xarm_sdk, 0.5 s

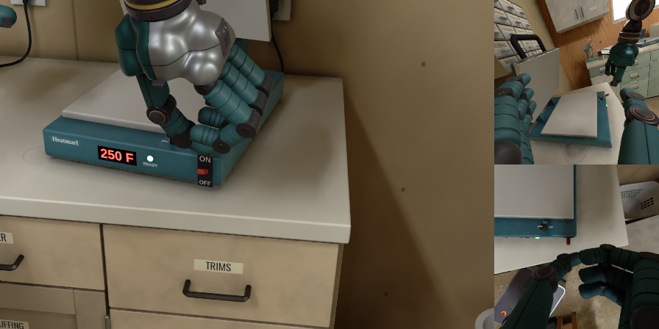R 711 -30 121, 34 10 -93, 55 -82 11, 0, tips 0 0 232, 37 18 173, 0 18 173, -37 18 173. L 609 313 306, 74 -67 -7, -65 -69 -31, 202, tips 0 120 232, 37 -117 234, 0 -117 234, -37 -117 234. Camera 187 -755 559, 57 67 -47, 78 -63 3
right.set_servo_cartesian([711.3, -29.7, 120.8, 173.0, -19.9, 36.3])
right.set_gripper_position(0)
right.move_thumb(0.0, 0.4, 231.5)
right.move_index(36.8, 17.6, 172.8)
right.move_middle(0.0, 17.8, 173.3)
right.move_ring(-36.8, 17.6, 172.9)
left.set_servo_cartesian([609.2, 313.5, 306.4, -103.0, -71.5, -119.7])
left.set_gripper_position(850)
left.move_thumb(0.0, 119.6, 231.8)
left.move_index(36.8, -116.9, 234.5)
left.move_middle(0.0, -116.9, 234.5)
left.move_ring(-36.8, -116.9, 234.5)

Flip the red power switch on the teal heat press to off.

right.set_servo_cartesian([727.0, 4.1, 86.4, 172.9, -19.8, 36.3])
right.move_thumb(0.0, 0.5, 231.6)
right.move_index(36.9, 17.7, 172.7)
right.move_middle(0.0, 18.4, 173.1)
right.move_ring(-36.9, 17.7, 172.7)
left.set_servo_cartesian([609.9, 313.9, 305.9, -102.9, -71.5, -119.8])
